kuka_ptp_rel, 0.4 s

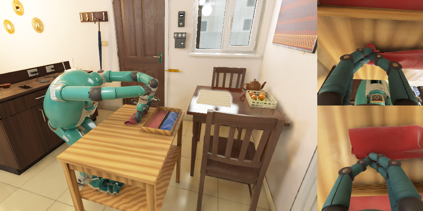R joints 126 38 -86 55 114 -100 -46, 585 -79 790, -33 0 -95, 0 100 0, 0, tips 0 -6 146, 12 6 148, -12 5 147. L joints 121 39 -76 58 -74 104 -42, 580 84 794, -32 0 -95, 0 -100 0, 0, tips 0 7 146, 12 -4 147, -12 -6 147. Torso joints 291. Base. Camera 1073 -1063 1356, -29 87 -39, 95 31 -1

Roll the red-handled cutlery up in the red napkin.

R: PTP_REL {A1 -0.09, A2 3.61, A3 -0.01, A4 8.54, A5 -4.17, A6 6.62, A7 4.01}
R: GRIP(0.2)
L: PTP_REL {A1 -0.64, A2 3.31, A3 -0.18, A4 8.23, A5 -4.19, A6 -6.17, A7 3.15}
